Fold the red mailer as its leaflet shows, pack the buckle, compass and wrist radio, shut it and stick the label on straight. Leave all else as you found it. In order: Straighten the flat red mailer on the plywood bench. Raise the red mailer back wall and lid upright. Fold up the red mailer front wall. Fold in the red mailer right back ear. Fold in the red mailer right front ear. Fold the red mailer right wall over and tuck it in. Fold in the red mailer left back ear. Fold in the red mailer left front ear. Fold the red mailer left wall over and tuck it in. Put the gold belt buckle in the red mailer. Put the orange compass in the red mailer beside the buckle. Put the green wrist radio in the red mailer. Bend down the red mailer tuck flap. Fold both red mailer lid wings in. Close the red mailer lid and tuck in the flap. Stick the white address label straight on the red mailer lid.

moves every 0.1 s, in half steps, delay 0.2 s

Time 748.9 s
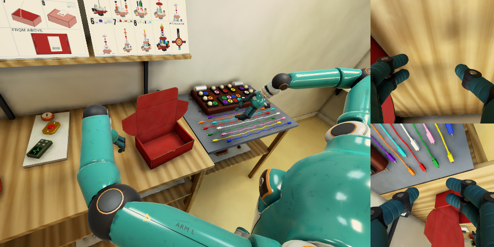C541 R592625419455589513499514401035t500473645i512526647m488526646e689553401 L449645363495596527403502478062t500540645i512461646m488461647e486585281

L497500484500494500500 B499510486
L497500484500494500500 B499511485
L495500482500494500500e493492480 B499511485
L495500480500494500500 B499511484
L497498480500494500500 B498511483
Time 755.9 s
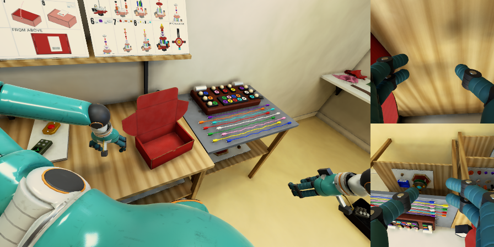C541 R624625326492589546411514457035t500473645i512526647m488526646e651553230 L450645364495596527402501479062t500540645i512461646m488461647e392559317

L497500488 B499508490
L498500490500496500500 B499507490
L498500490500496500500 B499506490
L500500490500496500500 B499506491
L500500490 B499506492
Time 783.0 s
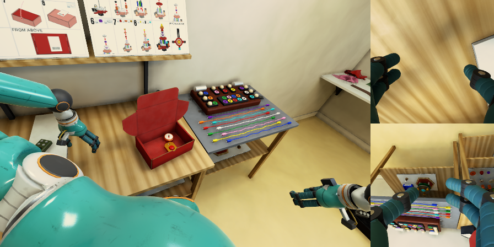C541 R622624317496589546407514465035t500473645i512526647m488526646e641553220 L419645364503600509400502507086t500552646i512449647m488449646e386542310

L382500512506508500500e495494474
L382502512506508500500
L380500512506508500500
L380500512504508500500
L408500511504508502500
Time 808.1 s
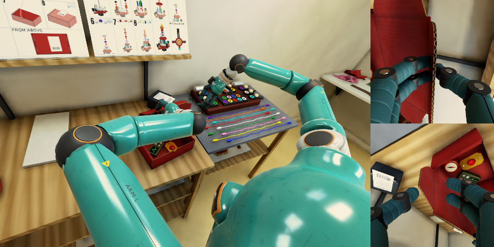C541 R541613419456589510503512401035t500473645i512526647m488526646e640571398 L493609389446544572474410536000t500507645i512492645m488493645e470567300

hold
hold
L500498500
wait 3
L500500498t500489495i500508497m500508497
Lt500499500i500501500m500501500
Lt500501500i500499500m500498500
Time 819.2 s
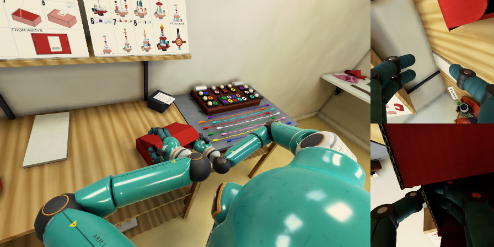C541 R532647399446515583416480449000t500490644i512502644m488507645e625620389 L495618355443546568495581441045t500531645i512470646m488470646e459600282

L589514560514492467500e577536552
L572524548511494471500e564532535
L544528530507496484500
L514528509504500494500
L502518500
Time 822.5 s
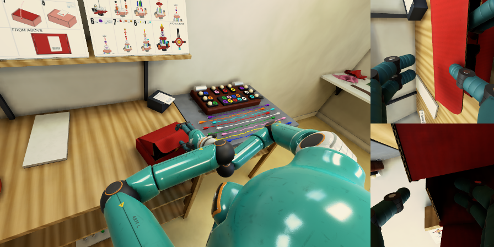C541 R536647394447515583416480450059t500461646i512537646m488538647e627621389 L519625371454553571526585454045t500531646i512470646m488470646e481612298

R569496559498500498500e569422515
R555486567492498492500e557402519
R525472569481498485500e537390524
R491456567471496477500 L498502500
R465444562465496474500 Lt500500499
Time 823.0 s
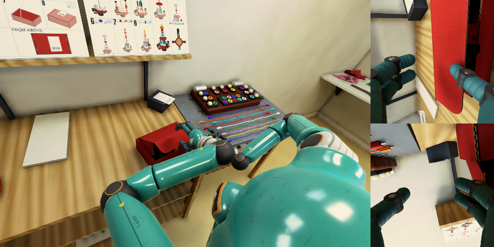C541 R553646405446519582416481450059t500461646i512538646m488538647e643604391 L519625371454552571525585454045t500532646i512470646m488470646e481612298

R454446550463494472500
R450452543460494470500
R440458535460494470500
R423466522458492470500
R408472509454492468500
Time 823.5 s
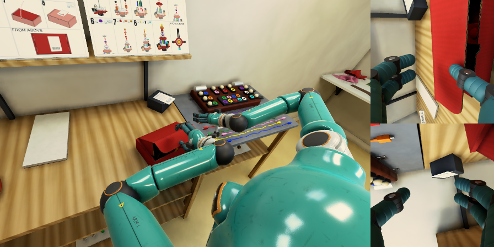C541 R545634420452554569414487450059t500461646i512538646m488538647e642578397 L518625371453552571525585454045t500531645i512470646m488470646e481612298

R394482497454492468500 Lt500500501
R383492486458490470500e351502519
R381508474467492476500e348508506
R384518468475494481500
R390530467479496485500 Lt500501500
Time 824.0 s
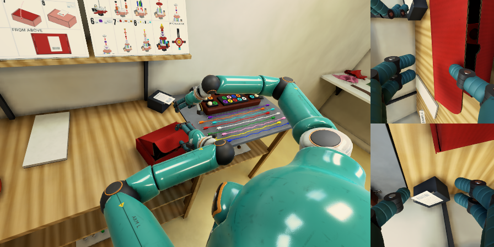C541 R519629421468587538415493447059t500461646i512538646m488538647e612575403 L519625371454553571525585454044t500531645i512470646m488470646e481612298

R400540469483498487500
R435558479490498491500
R472572491496500496500
R496580500
R502576500
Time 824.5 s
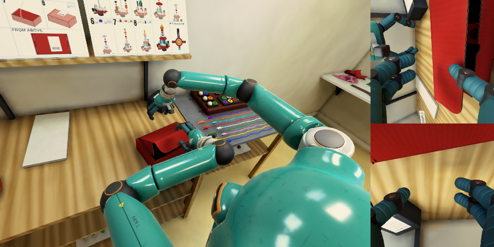C541 R492638413481596520417495445059t500461646i512538646m488538647e579581397 L518625371454552571526585454045t500531645i512470646m488470646e481612298

R508562494
R511544485e510514500
R509522490e508504502
hold
hold
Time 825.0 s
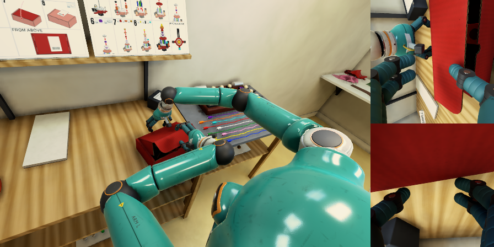C541 R493656411481596520416495445059t500461646i512538646m488538647e578590396 L519625371454553571525585454045t500531645i512470646m488470646e481612298

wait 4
Rt500499500
R500498498
hold
R500500500
hold
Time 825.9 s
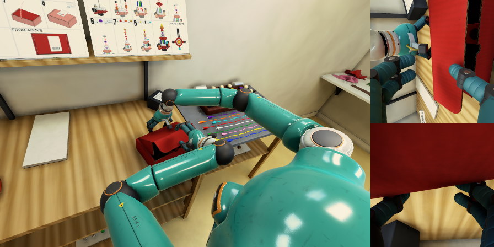C541 R493656410481596520417495445060t500461646i512538646m488538647e579590396 L518625371454553571525585454045t500531645i512470646m488470646e481612298

L500506500
L498516502500498500500
L496524502
L496528502500498500500
L496528502
L496528504
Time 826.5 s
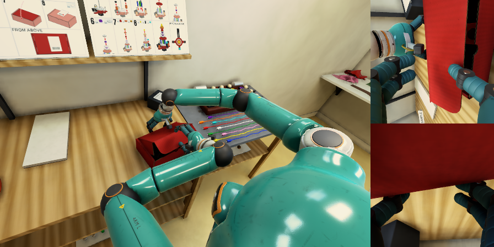C541 R493656410481596520417495445060t500461646i512538646m488538647e579590396 L518628371453552571526585454043t500530645i512470646m488470646e481614297

L494526508t500502500
L491524510t500503500
L489520515498500500500t500503501
L485516519496500496500t500503501e492494498
L483512521492502492500t500503501
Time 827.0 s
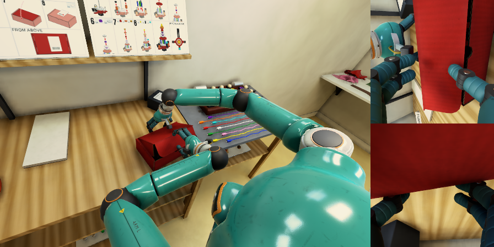C541 R493656410481596520417495445060t500461646i512538646m488538647e579590396 L517635373453553571526585454044t500531645i512470646m488470646e481617295

R500500500t500500499 L481510523485502489500
L485508519485502489500
L491504510492500492500
hold
hold
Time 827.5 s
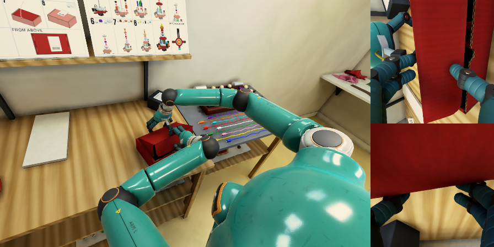C541 R493656410481596520417495445059t500461645i512538646m488538647e579590396 L513638377458563565532577446046t500533646i512470646m488470646e480615295

Rt500500501 L498510502496502496500t500500501
L498518502490502493500
L498522500488502491500t500499500
L500522500488502491500
hold
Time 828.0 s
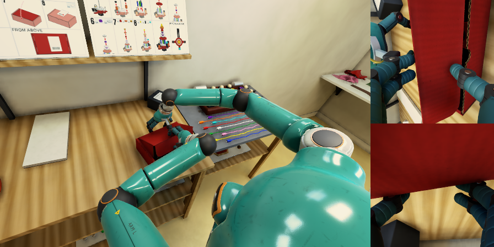C541 R493656410481596520417495445060t500461645i512538646m488538647e579590396 L513640377461569562536573441046t500533646i512469646m488470646e480615295

L500506500496500498500
L508500492492500494500t500498500
L515498483483500487500
L517502481471502477500t500496499i500503500m500502500
L515512483465504474500t500493498i500505499m500505499e506494510
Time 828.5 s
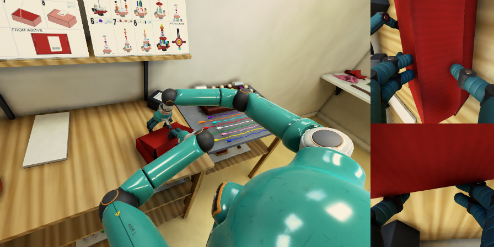C541 R493656410481596520417495445059t500461646i512538646m488538647e579590396 L514643376467576555540565435048t500533646i512467647m488468646e481616294

L509522488471502477500
L506528492479502483500i500505499m500505499
L504528496488502491500t500497500i500505500m500505500
L502524498496500496500t500505502i500499501m500500501
L502524498498500498500
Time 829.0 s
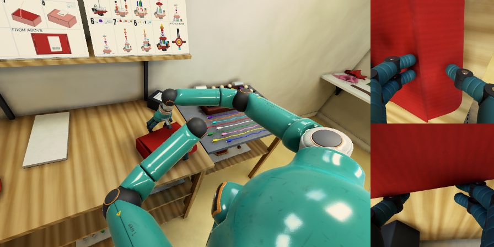C541 R493656410481596520417495445059t500461646i512538646m488538647e579590396 L518648372484592535549538421039t500527644i512471646m488470646e482616296

L502524500496500498500t500505501
L500516502498500498500m500499500
hold
hold
hold
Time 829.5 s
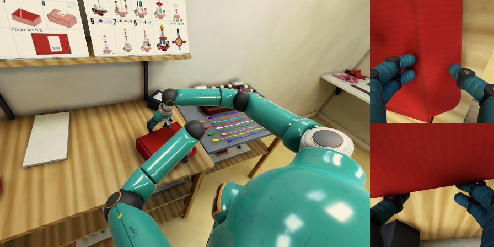C541 R493656410481596520417495445059t500461646i512538646m488538647e579590396 L518652371486593533549536421045t500531646i512470647m488469646e483618295

L504484496506498506500
L508462492517498513500m500501501
R500500500500500500500 L506446492525498519500
L504444494527498521500m500501500
L502446496529498525500
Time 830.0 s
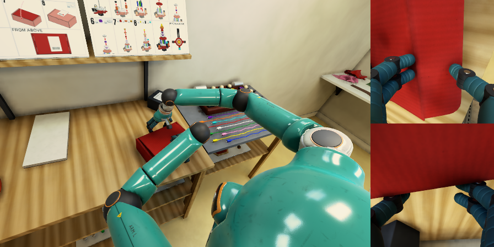C541 R493656410481596520417495445059t500461646i512538646m488538647e579590396 L519647371479589541547546425045t500532646i512469647m488469647e483618295

R500500500 L502448498531498524500e492478508
L502448500533498524500e493476510
L500450500531496526500e497478512
L498456502527498523500e498480510
L496462504523498517500e496482508
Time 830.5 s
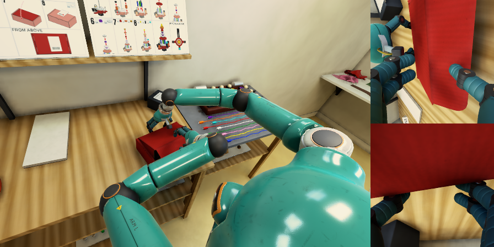C541 R493656410481596520417495445059t500461646i512538646m488538647e579590396 L519632370460566563535575443045t500532646i512469647m488470647e481613297

L496478504512498509500
L498494502504500504500
hold
hold
hold
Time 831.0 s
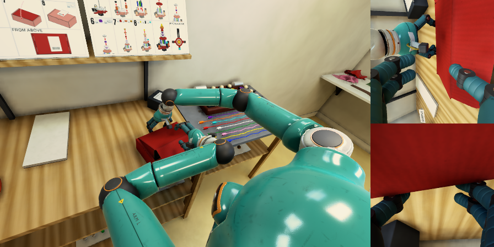C541 R493656410481596520417495445059t500461646i512538646m488538647e579590396 L518625371452552571526585454045t500532646i512469647m488470647e480609299

hold
L500502500
hold
L500502500
hold
Rt500500499
hold
L502510496498500498500
Rt500499500 L506530492496500496500
L509544488494502496500
L509546488494502494500
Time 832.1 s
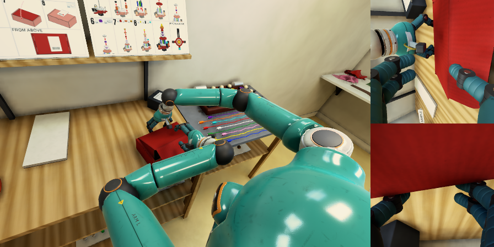C541 R493656410481596520417495445059t500461645i512538646m488538647e579590396 L518627371453554570527584453045t500532646i512469647m488470647e480610298

L506540494494500496500
L496532504496500498500
Rt500500501 L491520512500500500500e494498494
L485508519502500502500e490492498
L483496521504500502500
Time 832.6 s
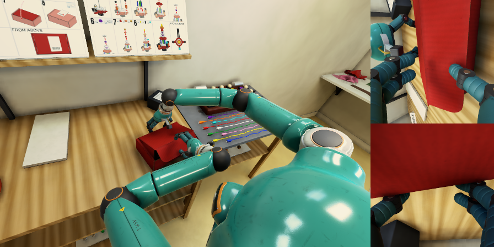C541 R493656410481596520417495445060t500461645i512538646m488538647e579590396 L519637370455558568529581449045t500531646i512469647m488470647e481616295

L483488519504500502500
L485482519
L487482519
L489486515
hold
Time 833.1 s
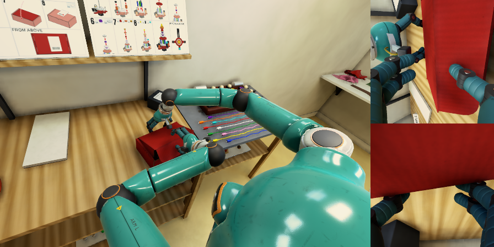C541 R493656410481596520417495445060t500461646i512538646m488538647e579590396 L515635374454556569528583451045t500532646i512469647m488470647e479614296

hold
Rt500500499
hold
R500500500498500498500i500501500 L506494492
R500500500494500494500 L519484473496502496500
R498498500492500492500 L534486456492502494500e508500506
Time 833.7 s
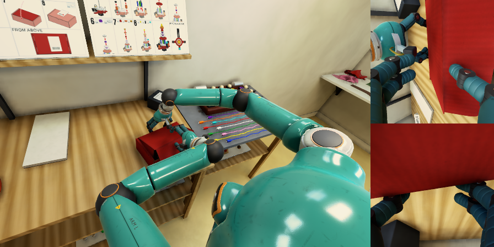C541 R493656410481596520417495445059t500461645i512538646m488538647e579590396 L514634376454556569528583451045t500532646i512469647m488470647e479612296

R496498500492500492500 L541502448492502494500e514508505
R498498502492500492500 L538520454496500496500
R498500502490500493500 L526538469
R498498500492500494500 L513544485
L504544498502500502500
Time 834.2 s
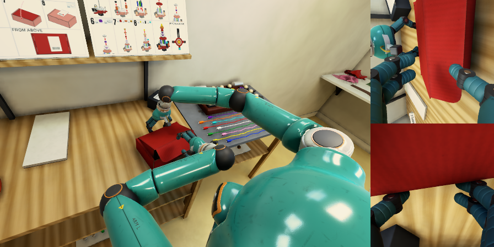C541 R493656410488598513416497445060t500461645i512538646m488538647e574589394 L522633365457561567531579447045t500532646i512469647m488470647e481615296

L492534508504500504500
L483516521504500504500
L479500527e488486501
L479492527502500502500
L483482521
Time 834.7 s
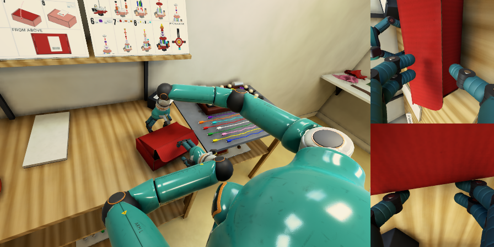C541 R493656410490599510416497445060t500461645i512538646m488538647e572589393 L522643365456558568529581449045t500532646i512469647m488470647e482619294

L491470510500500498500
L494460506496500496500
L492460508492500494500
L491460512492502494500
L489460515492502494500e493472512
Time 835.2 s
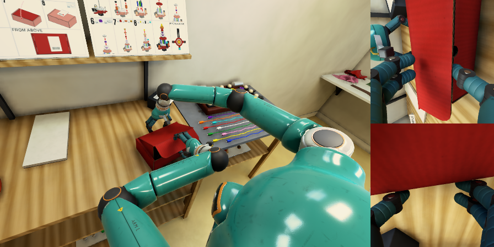C541 R493656410490599510416497445060t500461645i512538646m488538647e572589393 L518636370456559568530581449045t500532646i512469647m488470647e480615295

L487462515492500494500e493470512
L487462515492500494500
L491472510494500496500
L496486506498500498500
hold
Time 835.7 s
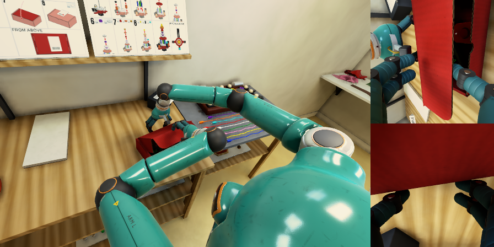C541 R493656410490599510416497445060t500461645i512538646m488538647e572589393 L516626373460567563534574442045t500532646i512469647m488470647e479608298

hold
hold
L511502485498500498500
L521504473
L523498471496502496500
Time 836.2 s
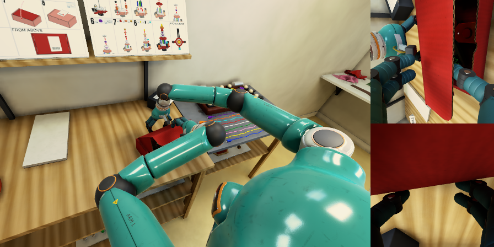C541 R493656410490599510416497445060t500461645i512538646m488538647e572589393 L515624374461568562534574442045t500532646i512469647m488470647e479607299

L519488477494502496500
L509472488494500496500e499470514
L502460498494500496500e489448519
L491464510e483444513
L483478521e480448507
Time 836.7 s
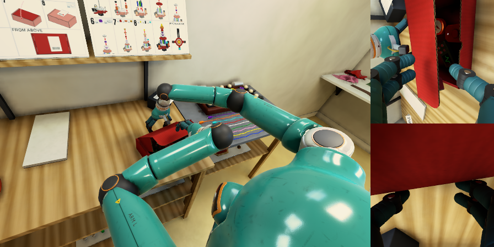C541 R493656410490599510416497445060t500461645i512538646m488538647e572589393 L520622368464571560536570438045t500532646i512469647m488470647e480606300

L479488527502500500500e480452501
L477498529502500502500e482462497
L485500519502500502500e490476498
L494500506
hold
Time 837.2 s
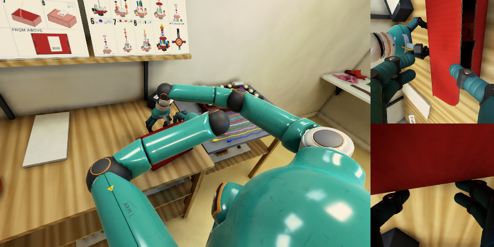C541 R493656410490599510416497445060t500461645i512538646m488538647e572589393 L516616374464572560537570438045t500532646i512469647m488470647e475592302

hold
hold
hold
L500516500506500506500
L500532500512500509500
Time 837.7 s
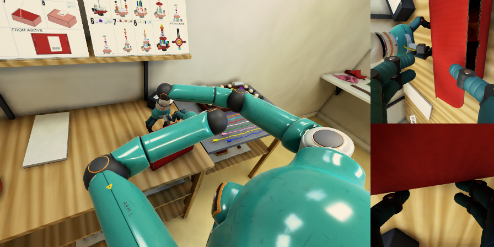C541 R493656410490599510416497445060t500461645i512538646m488538647e572589393 L515616374464571560536570438045t500532646i512469647m488470647e475591302

L504538496517498511500
L506536492519498513500
L506538494517500511500
L502538498512500509500
L498538502508500508500
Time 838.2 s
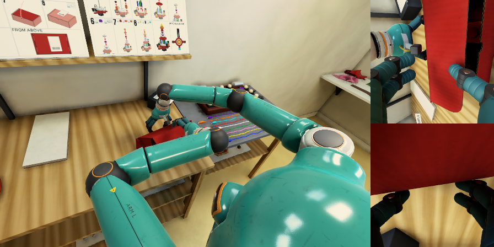C541 R493656410490599510416497445060t500461645i512538646m488538647e572589393 L516624373457559568529580448045t500531645i512469647m488470647e475596301

L496536506t500501500e502512496
L493532512
L487530517498500498500
L483528519490500491500
Rt500500501 L483522521481500485500
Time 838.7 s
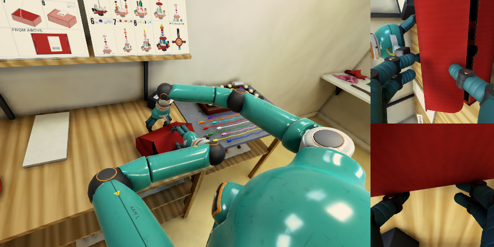C541 R493656410490599510416497445060t500461645i512538646m488538647e572589393 L515633375454554571526584452045t500531645i512469647m488470647e476601299

L487512515486502491500
hold
L496500502500500500500
Ri500499500
L498500502
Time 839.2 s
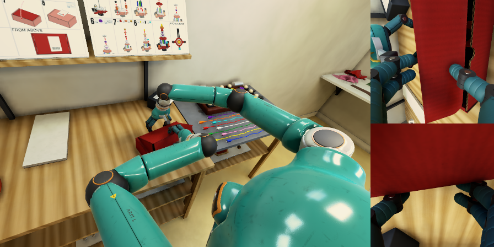C541 R493656410490599510416497445060t500461646i512538646m488538647e572589393 L512637378459564565532577445046t500532645i512469647m488470647e475602298

R500502500496500496500 L494502508498500498500
R500502500492500492500 L491506514496500496500
R500502500490498491500t500501500 L491510514488500491500
R500502498490498493500 L495512510479502485500e498490504
R500500498492500494500i500499501 L495512510477502483500t500499501e496488504
L494512508477502481500e500492504
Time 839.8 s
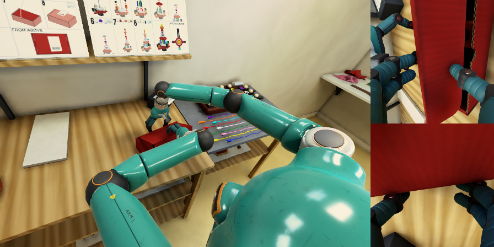C541 R493656410495600504416498445060t500461646i512538646m488538647e569589391 L511639380463571560536571439046t500532645i512469647m488470647e475602298

Rt500500499 L496514506477502481500
L498516504479502483500t500498500
L500520502479502485500
Rt500499500i500500499 L500520500481502485500
L500512500488500491500
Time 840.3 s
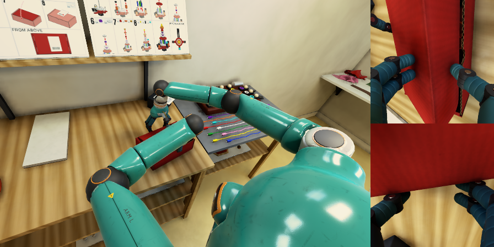C541 R493656410497600501416498446059t500461645i512538647m488538647e566589390 L510643381477587544545550426047t500533646i512469647m488470647e475600299

L500506500496500496500t500496499
Lt500496499i500502500
Lt500496499
L502502498t500496499
Rt500500501 L507498490498500498500i500502499
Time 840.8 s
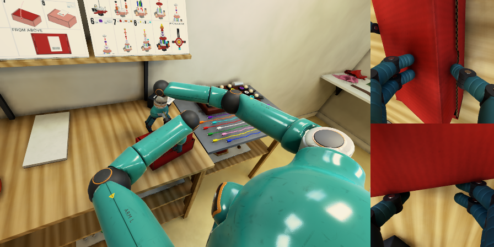C541 R493656410497600501416499446060t500461645i512538647m488538647e566589390 L511645380482591539547542423047t500533646i512468647m488469647e476601300

L515496481496498498500t500496499i500503499
L521498477494500496500t500497499
L523506475494500496500t500501500m500502499
Rt500500499 L519516477494500496500i500503500
L515522481494500496500t500503501i500504500m500503500
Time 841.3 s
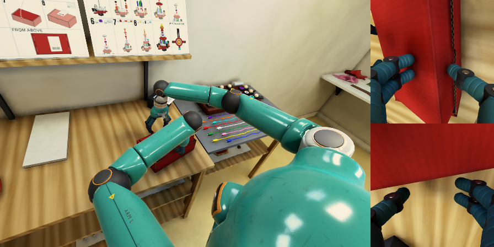C541 R493656410497600501416498445060t500461646i512538646m488538647e566589390 L514645377484592536548539422044t500529645i512468646m488468647e476601300

L511526487496500496500
L508526492m500503500
L504526496
L502526498
L500518500e500502498
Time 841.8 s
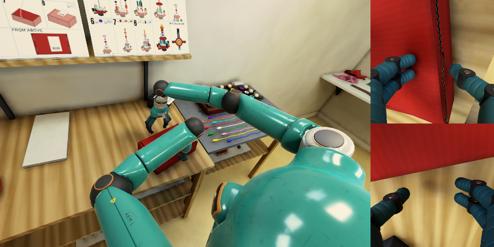C541 R493656410497600501416498445060t500461645i512538646m488538647e566589390 L517651373486593533550536421045t500532646i512471647m488468647e477605298

Li500499500m500504499
Li500498500
hold
R500494502t500504500i500496500m500496500 L500496500m500504500
R505462512t500512500i500488500m500488500 L494474502502500496500i500499500
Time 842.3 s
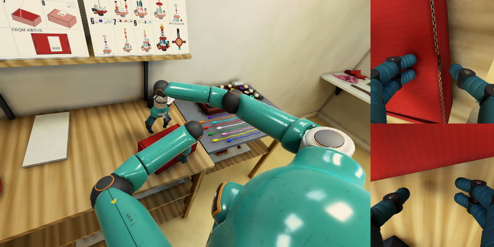C541 R493656410497600501416498445060t500461645i512538646m488538647e566589390 L517653373486593533549536421045t500532646i512471646m488469646e477606298

R509426524500502502500t500506500i500496500m500495500 L484450505506500492500m500501500
R518416541504510510500t500502500i500498500 L464454510511500483500m500498500
R529430555507522518500t500502500i500498500m500498500 L445474517517500475500
R539458568507536528500t500511498i500491498m500491498e588484542 L435486519520500469500m500498500
R546484576508544536500t500503500i500497500m500497500e606498541 L433486521522500467500
